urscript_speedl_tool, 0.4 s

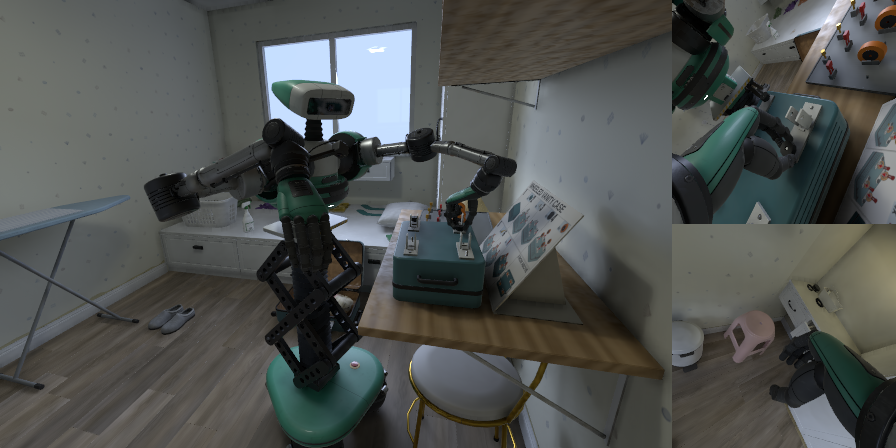R -43 220 509, 1 100 0, 34 0 -94, 42, tips 15 18 125, 21 75 125, 4 76 125, -12 76 122, -28 78 109. L 371 322 951, -3 100 0, 63 2 -78, 16, tips 15 -29 124, 24 -61 126, 6 -60 125, -10 -43 56, -22 -42 51. Base. Camera 1336, -1 30 95, 100 4 0

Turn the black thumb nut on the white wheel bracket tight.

speedl(in_tool([0.000, 0.000, 0.000, 0.00, 0.00, 0.00]), a=5) # right
rq_move(143) # right
set_thumb([0.000, 0.000, 0.000]) # right
set_index([0.000, 0.000, 0.000]) # right
set_middle([0.000, 0.000, 0.000]) # right
set_ring([0.000, 0.000, 0.000]) # right
set_little([0.000, 0.000, 0.000]) # right
speedl(in_tool([-0.002, -0.001, 0.001, -0.02, 0.00, 0.01]), a=5) # left
rq_move(227) # left
set_thumb([-0.008, 0.083, 0.033]) # left
set_index([0.010, -0.052, 0.020]) # left
set_middle([0.004, -0.036, 0.017]) # left
set_ring([0.000, 0.000, 0.000]) # left
set_little([0.000, 0.000, 0.000]) # left
set_base([0.000, 0.000, 0.000])
